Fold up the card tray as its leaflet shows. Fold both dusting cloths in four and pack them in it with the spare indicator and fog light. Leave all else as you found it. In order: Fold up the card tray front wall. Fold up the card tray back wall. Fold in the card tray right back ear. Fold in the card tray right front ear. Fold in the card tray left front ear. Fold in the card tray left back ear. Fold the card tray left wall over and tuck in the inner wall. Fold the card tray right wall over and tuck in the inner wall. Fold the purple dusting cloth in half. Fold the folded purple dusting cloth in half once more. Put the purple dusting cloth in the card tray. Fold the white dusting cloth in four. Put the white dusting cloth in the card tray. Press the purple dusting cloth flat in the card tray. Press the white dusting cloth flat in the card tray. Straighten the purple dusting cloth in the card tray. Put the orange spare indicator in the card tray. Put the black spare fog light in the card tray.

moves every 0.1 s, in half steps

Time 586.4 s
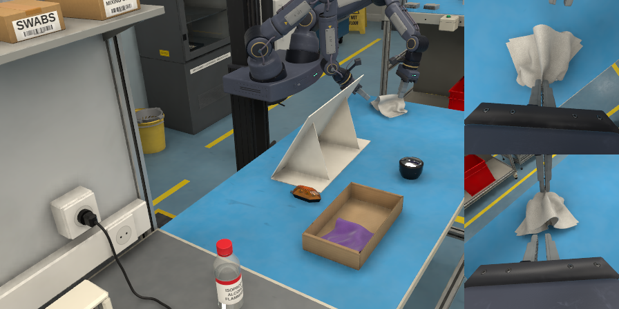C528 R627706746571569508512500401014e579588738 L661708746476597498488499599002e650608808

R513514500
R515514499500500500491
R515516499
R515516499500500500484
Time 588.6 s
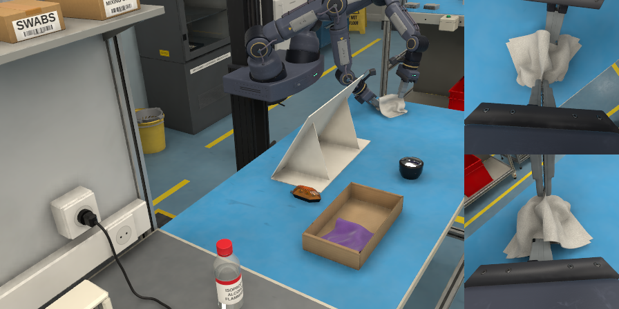C528 R642718747571569509512500401000e587600739 L661708746476597498488499599002e650608808

R498502501
hold
R497500499
R497500499
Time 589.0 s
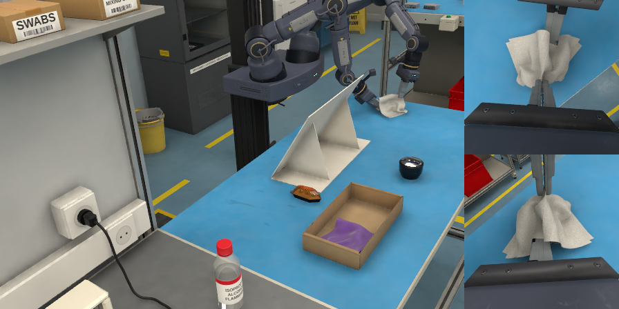C528 R642719747571569509512500401000e587601739 L661708746476597498488499599002e650608808

hold
R499500498500500500510
R499500496500500500509
R499500496500500500514
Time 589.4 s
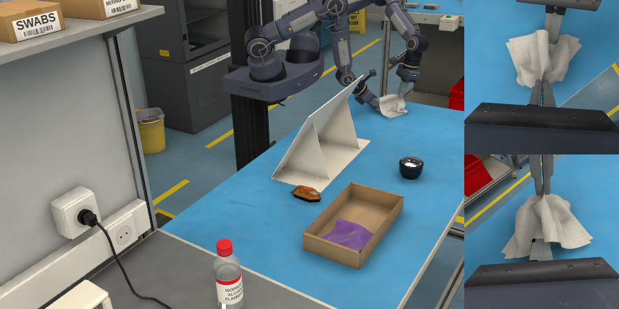C528 R643719746571570509512500401000e587601739 L661708746476597498488499599002e650608808

R499498496
R499498496500500500516
R499498496
R499498496499500498516
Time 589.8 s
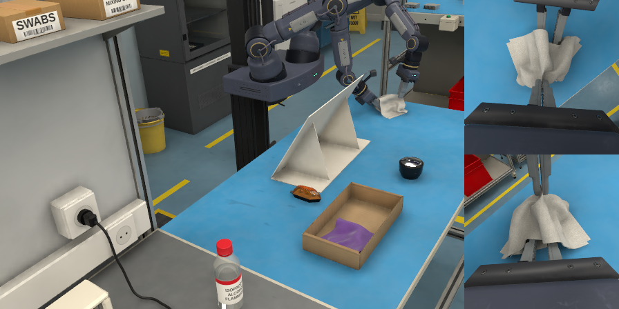C528 R643719745571570509512500401024e587601738 L661708746476597498488499599002e650608808

R497498497
R497500497500500500505
R499498496
R499498496500500500505
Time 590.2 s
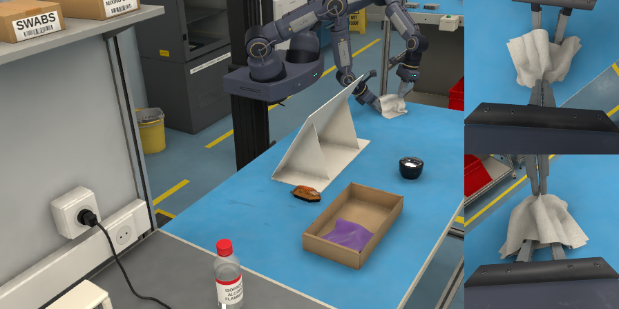C528 R643719745572569509512500401034e587601737 L661708746476597498488499599002e650608808

hold
R497498497500500500504
hold
R499498498500500500504
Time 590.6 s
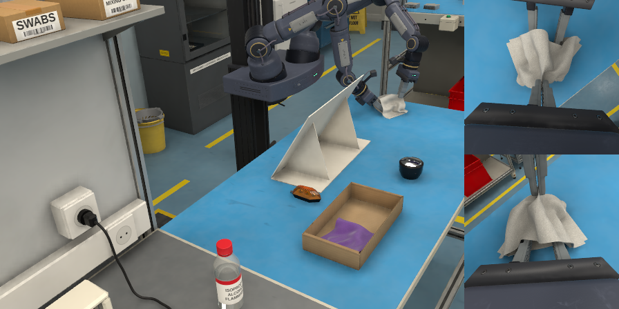C528 R643719744571569509512500401042e587601737 L661708746476597498488499599002e650608808

R499500498
hold
R497500499
R497500499
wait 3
R498502501
hold
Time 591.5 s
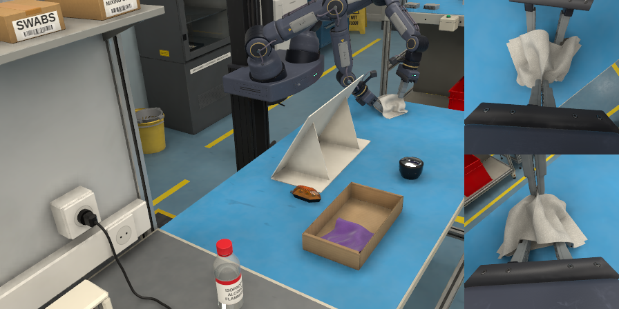C528 R643719744572569509512500401042e587602736 L661708746476597498488499599002e650608808

R497504499
hold
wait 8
R497502499498500501500
R497502499498498501504
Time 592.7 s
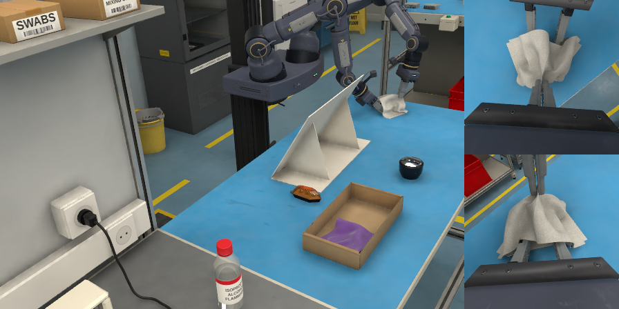C528 R643719744572569508512500401042e587602736 L661708746476597498488499599002e650608808

R499502496
R501502496500496500508
R500502494500494500500
R499502492498494501512
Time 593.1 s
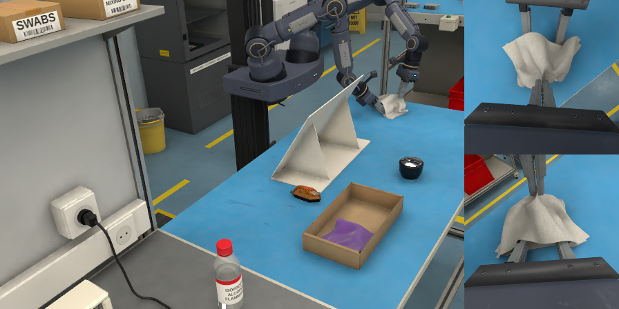C528 R643719743572569511516500401054e587602734 L661708746476597498488499599002e650608808

R501502496498494501500
R499504496500494500504
R501504496501494502500
R501502496501496502505
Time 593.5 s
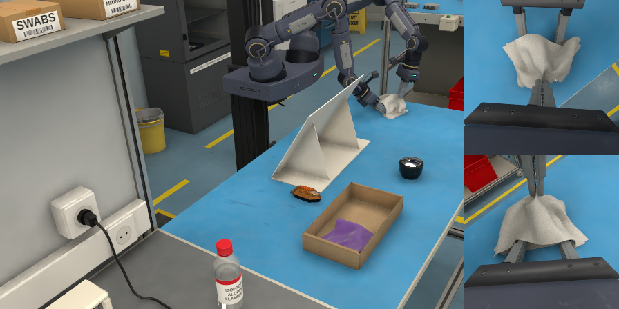C528 R644719742571569514519500402058e586602731 L661708746476597498488499599002e650608808

R501502496498496501500
R500504494500494500504
R500504494500494500500
R502502493500494500506
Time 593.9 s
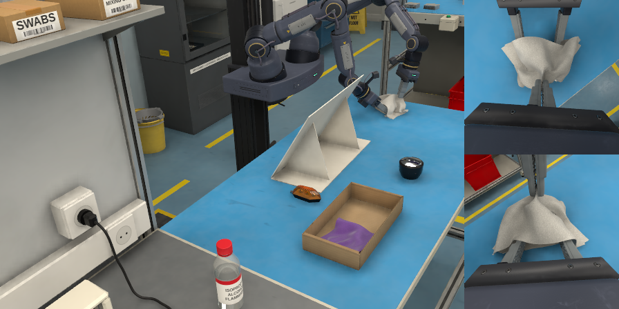C528 R644719742571569516523499403065e585603728 L661708746476597498488499599002e650608808

R502502493501494502500
R502504493
hold
R499502496
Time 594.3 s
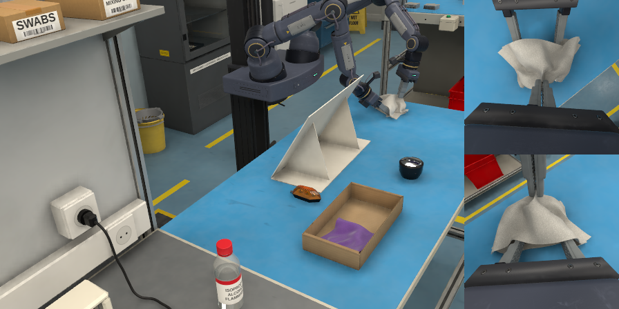C528 R644719741570569518526500403070e585603726 L661708746476597498488499599002e650608808

hold
hold
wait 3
R499502498503500501500
R499502498504500501500
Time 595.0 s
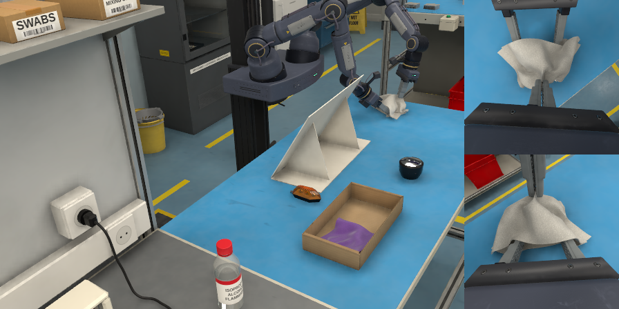C528 R644719741570569519526500403070e585603725 L661708746476597498488499599002e650608808

hold
R499502498503500501495
R499502496503498501500
R499502492503496501490
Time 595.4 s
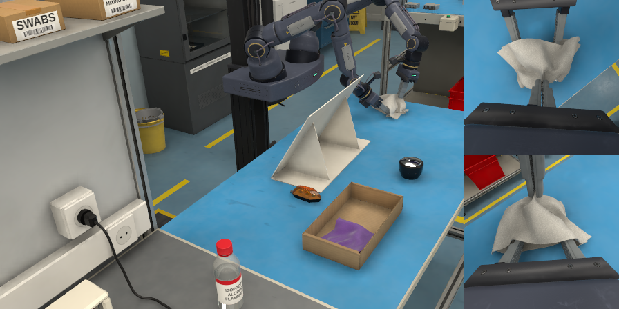C528 R644719741569569520527502404070e584603723 L661708746476597498488499599002e650608808

R499504492503496501500
R497504497503494501495
R498504494
R499502496501496502495
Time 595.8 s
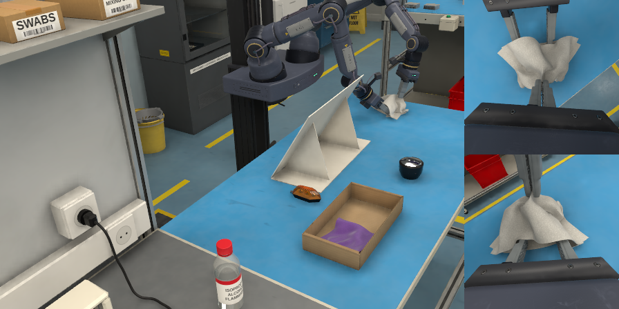C528 R645719739569569523530502405054e583604719 L660708746476597498488499599002e650608808

R498502494501496502500
R499504496503494501496
R500504494503494501500
hold
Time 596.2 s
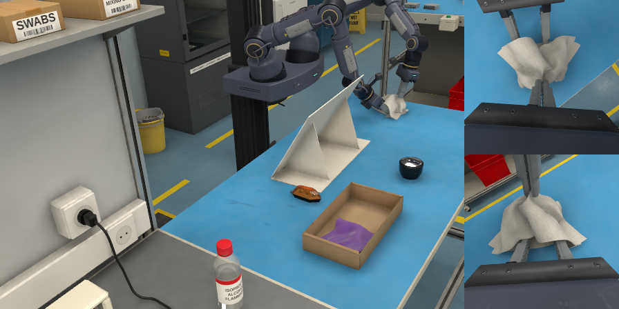C528 R645719738567569526534502406045e581604715 L660708746476597498488499599002e650608808

hold
R497504499500500500500 L498500501
R497504499498500501500
R498504501496500499500
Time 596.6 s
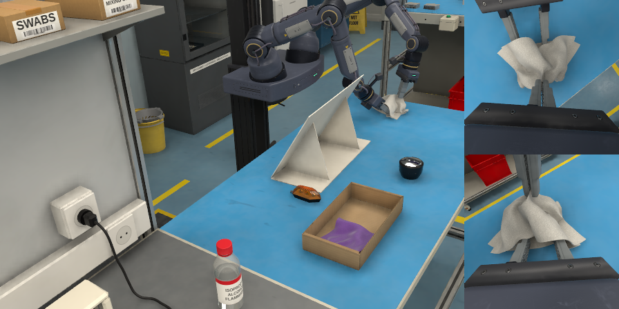C528 R645719738568569526534502406045e581604715 L660708746476597498488499599002e650608808

hold
R497502499497500499500
hold
R498504501
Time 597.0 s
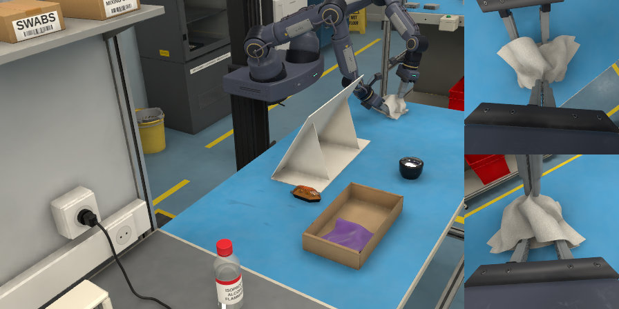C528 R645719738568569525535499406045e582604717 L661708746476597498488499599002e650608808

hold
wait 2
R498502501498500501500
hold
R498504501496500499500
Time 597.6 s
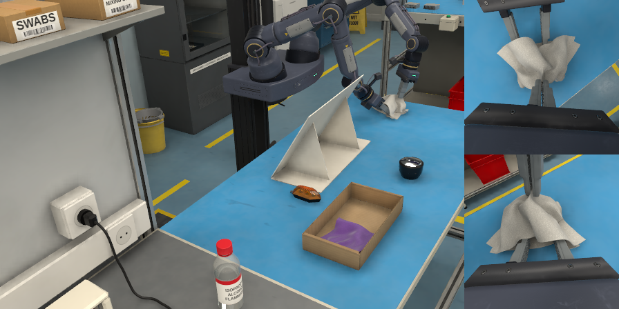C528 R645719738568569524535498406045e582604718 L661708746476597498488499599002e650608808

R498504501496502499500
R498504501496500499500
R498504501498494501500
R500504500498490501500
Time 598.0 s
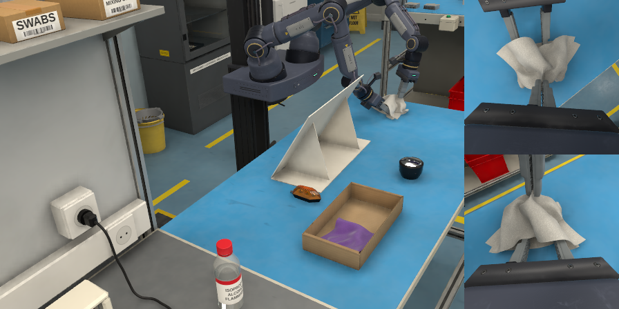C528 R645719738569569523535496406045e583604719 L660708746476597498488499599002e650608808

R500504500498490501503
R500504500498492501504
R502504499500492500500
R501504497500492500500
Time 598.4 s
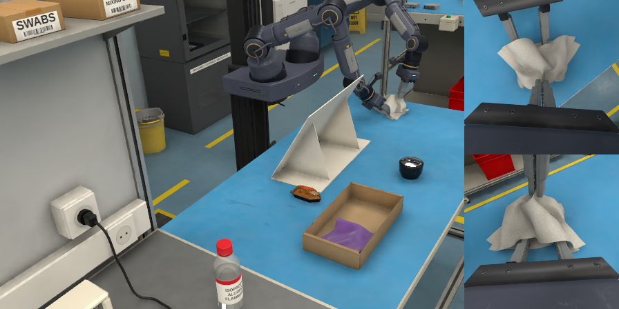C528 R645719738567569527541496409045e581605714 L660708746476597498488499599002e650608808

hold
hold
R498504501501500502500
hold
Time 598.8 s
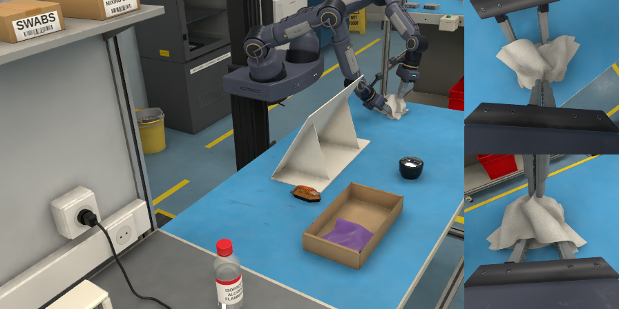C528 R645719738566569530544497410050e580606712 L660708746476597498488499599002e650608808

R498504501501500504500
R498504501501500502500
hold
hold
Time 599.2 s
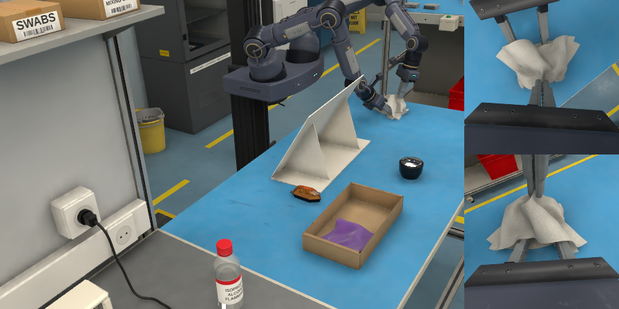C528 R645719738566569530544498410050e580606711 L660708746476597498488499599002e650608808

R498504501501500502500
hold
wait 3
R498504501500500500500
hold
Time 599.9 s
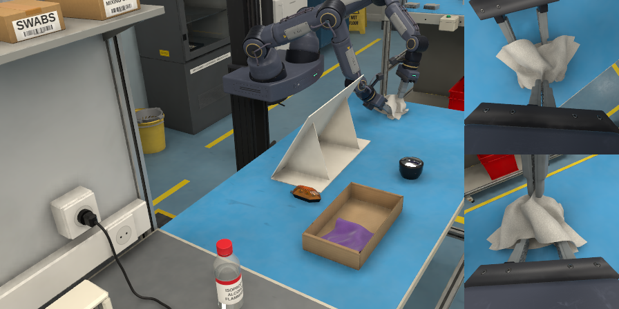C528 R645719738566569531544498410049e580606711 L660708746476597498488499599002e650608808

hold
hold
R498504501498500501496
hold
hold
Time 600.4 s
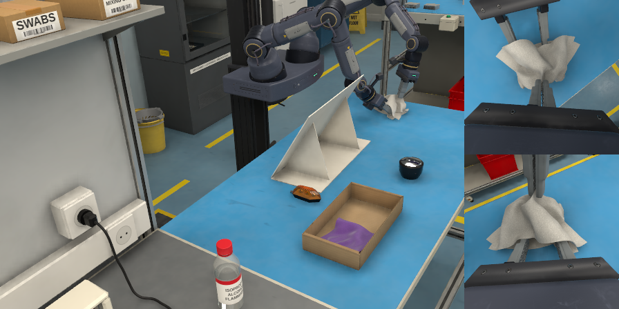C528 R645719738566569530544497410049e580606712 L660708746476597498488499599002e650608808

hold
R498504501501500502496
hold
R498504501500500500496
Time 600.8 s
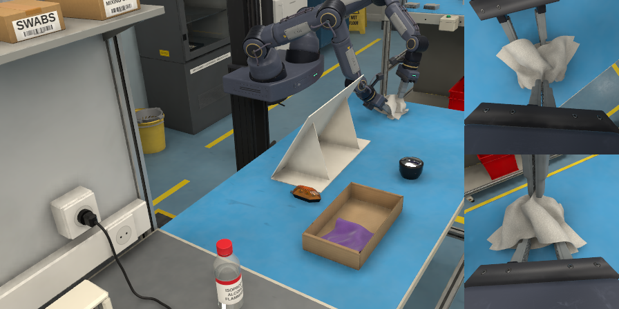C528 R646719738565569531544498410043e580606711 L660708746476597498488499599002e650608808

hold
R496504501501500502496
hold
R497504499501502502496
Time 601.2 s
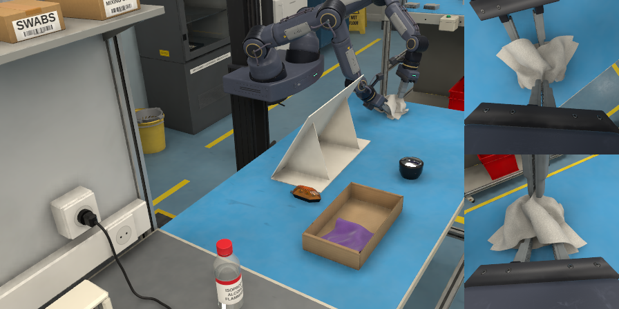C528 R646719738565569531544498410036e580606711 L660708746476597498488499599002e650608808

hold
R498504501501500502496
hold
R496504501501500502496
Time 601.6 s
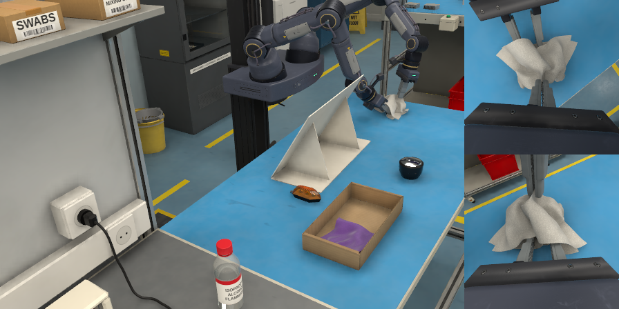C528 R646719738565569531544499410029e579606710 L660708746476597498488499599002e650608808

hold
R498504501501500502496
hold
R497504499500500500495
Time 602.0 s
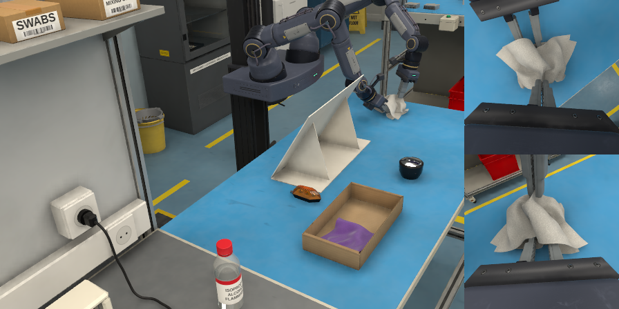C528 R646719738565569532544500410022e579606710 L660708746476597498488499599002e650608808

hold
R497504499501500502495
hold
R497504499500502500493
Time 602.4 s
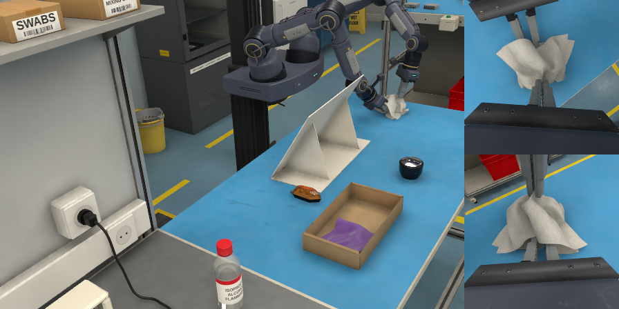C528 R646719738565569532544501410013e579607709 L660708746476597498488499599002e650608808

R497504499498502501494
R496504501498500501495
hold
R496504501501500502500
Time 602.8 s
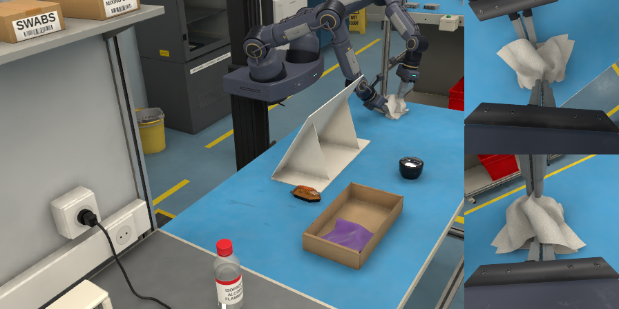C528 R646719738565569532544500410004e579606710 L660708746476597498488499599002e650608808

hold
R496506501
hold
R496504501
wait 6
R496502501
R494498500 L498498501500498500500
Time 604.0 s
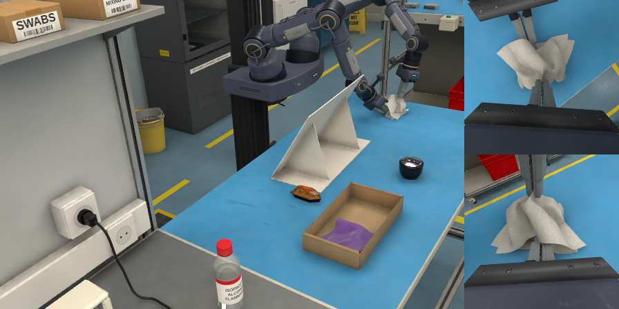C528 R646719738565569532544500410003e579607709 L660708746476597498488499599002e650608808

R494494500 L500496500500496500500
R493490498 L500496500500496500500
R496488499 L498496501500496500500
R496488499 L498496501499496498500
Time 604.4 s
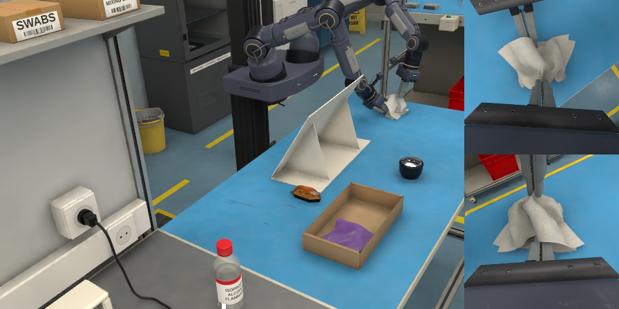C528 R645718737565570532544500410002e578605709 L661708746476597497485499599002e650608808

R496486499 L498494501499496498500
R494486500498500501500 L498494501500496500500
R494488500 L498494501500494500500
R496488499 L498496501500494500500
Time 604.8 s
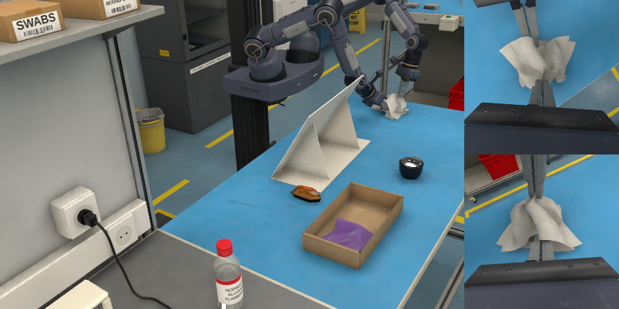C528 R644716737564570531544500410002e577602709 L661707746476597496482499598002e650607809

R495488498 L498496501500494500500
R495488498 L498494501500494500500
R494488500 L498492501499494498500
R494488500 L498494501499494498500
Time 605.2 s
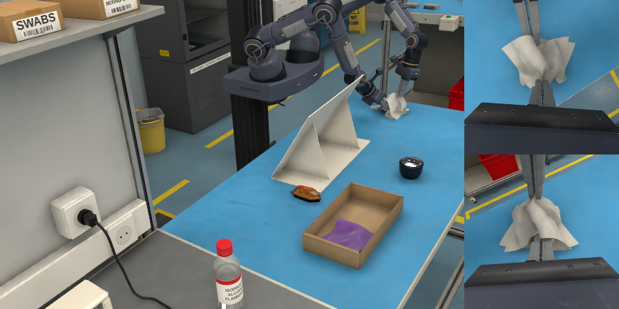C528 R644713736564570531544500410002e575600708 L661706746477597495478499598002e649606809

R494488500500498500500 L497494499499494498500
R495488498 L497492499500494500500
R495488498499500503500 L498490501500494500500
R494488500 L498490501500494500500
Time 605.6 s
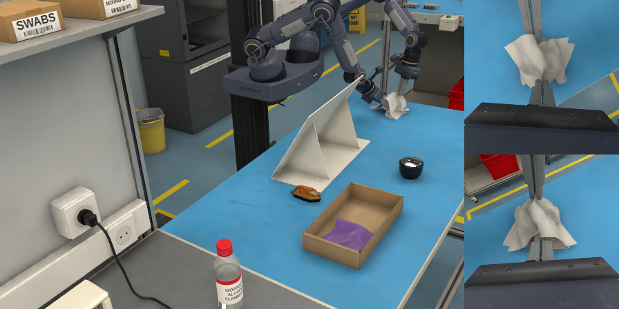C528 R643711736564570531544500410002e573598707 L661705746477597494474500597002e649604810

R494488502500498500500 L496492501501494497500
R496488499500498500500 L496492499501494497500
R495486498 L497490499500494500500
R496486499 L498490501500494500500
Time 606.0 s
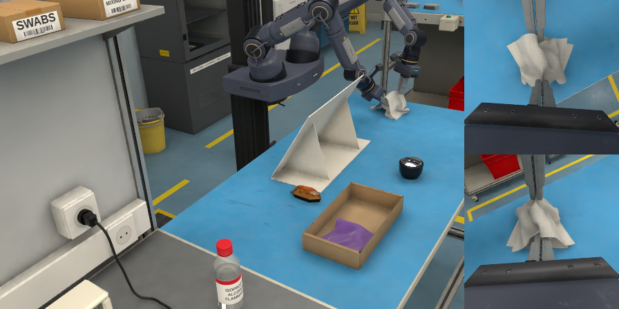C528 R642708736563571532545500411002e571597706 L660703746478597494469499595002e648603810

R496488499 L498490501499494498500
R496488499498500501500 L497490499499494498500
R496488499 L498490501500494500500
R496488501501498502500 L498490501502496499500
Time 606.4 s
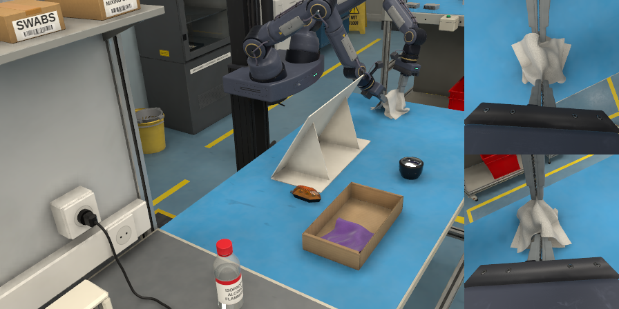C528 R642706735563572531545499411002e570595706 L660701745479598493465500594002e648601811

R496488501501498502500 L498490501502496499500
R496488499 L497488499499496498500
R494486502 L498488501499496498500
R496486501 L498486501500496500500
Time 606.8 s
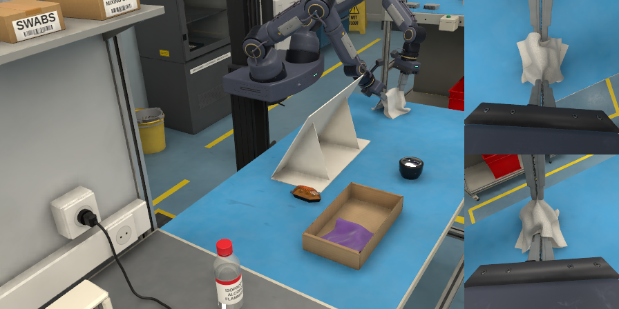C528 R641703735562572532546500411002e567593704 L660699745480598492462500593002e647599811

R496488501499500503500 L496488501500496500500
R496490501e492496494 L498488501500494500500
R496488501e491496492 L498488501
R496488501500498500500e490498491 L498486501501496497500
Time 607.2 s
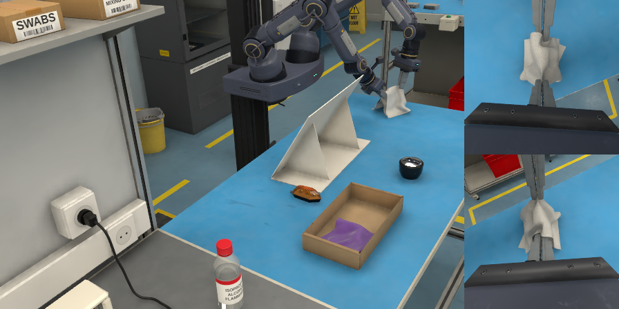C528 R641701735561573531546500411002e565592703 L660697745480598492459499591002e646598812

R496488499e491496492 L498486501501496497500
R496488501e493494498 L498488501500496500500
R496488501499498503500e494492502 L498488501500496500500
R496488501e495492504 L498488501
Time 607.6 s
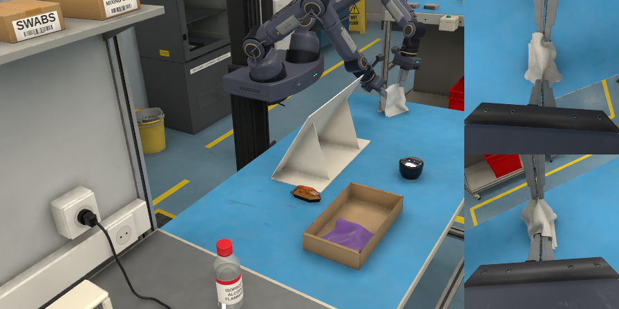C528 R641699735560573532546500411002e564591703 L660695745481598492457499590002e645596812

R498486501e498490507 L496488501499498498500
R496488501e503488514 L496488501500498500500
R496488501498500501500 L498486501500498500500
R496490501 L497488499500498500500
